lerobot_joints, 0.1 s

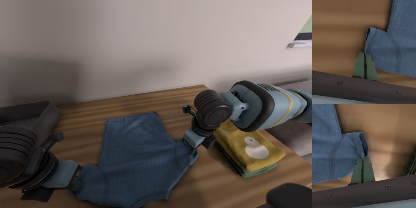R joints 127 55 -91 132 90 -89 57, 403 -216 785, 0 0 -100, 34 -94 0, 2. L joints 127 53 -90 133 91 -85 65, 395 185 786, 0 -9 -100, -26 -96 9, 3. Torso joints 255. Base. Head -16 38. Camera 242 -23 1167, 76 -21 -62, -27 -96 0
{"right_j1.pos": 127.3, "right_j2.pos": 55.5, "right_j3.pos": -90.8, "right_j4.pos": 132.3, "right_j5.pos": 90.3, "right_j6.pos": -89.5, "right_j7.pos": 57.2, "right_grip.pos": 2, "left_j1.pos": 127.0, "left_j2.pos": 53.3, "left_j3.pos": -90.5, "left_j4.pos": 133.5, "left_j5.pos": 91.2, "left_j6.pos": -84.7, "left_j7.pos": 65.0, "left_grip.pos": 2, "t1.pos": 254.7, "forward.pos": 0.0, "left.pos": 0.0, "turn_left.pos": 0.0, "pan.pos": -15.7, "tilt.pos": 38.3}

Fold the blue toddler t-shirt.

{"right_j1.pos": 127.3, "right_j2.pos": 55.6, "right_j3.pos": -90.8, "right_j4.pos": 132.3, "right_j5.pos": 90.3, "right_j6.pos": -89.5, "right_j7.pos": 57.1, "right_grip.pos": 11, "left_j1.pos": 127.0, "left_j2.pos": 53.4, "left_j3.pos": -90.5, "left_j4.pos": 133.5, "left_j5.pos": 91.2, "left_j6.pos": -84.7, "left_j7.pos": 64.9, "left_grip.pos": 16, "t1.pos": 254.7, "forward.pos": -0.2, "left.pos": 0.0, "turn_left.pos": 0.0, "pan.pos": -15.7, "tilt.pos": 38.3}
